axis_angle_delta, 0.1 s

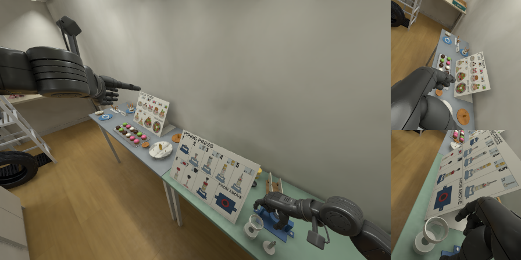R 314 -231 142, -5 14 -99, 71 70 6, 44, tips 15 6 125, 15 87 126, 6 43 74, -10 40 66, -21 39 59. L 493 301 543, 83 -37 -43, -29 -93 23, 96, tips 15 12 123, 21 -106 124, 4 -106 125, -13 -107 122, -28 -104 102. Base. Head 6 36. Camera 77 9 694, 81 9 -58, 11 -99 0

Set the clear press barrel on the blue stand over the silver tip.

right position: -0.6 1.6 0.1; rotation: -0.44 -0.21 0.87 9.7; gripper: 4.4; thumb: 0.0 0.0 0.0; index: 0.0 0.0 0.0; middle: 0.0 0.0 -0.1; ring: 0.0 -0.1 0.0; little: 0.0 0.0 0.0
base: 0.0 0.0 0.0
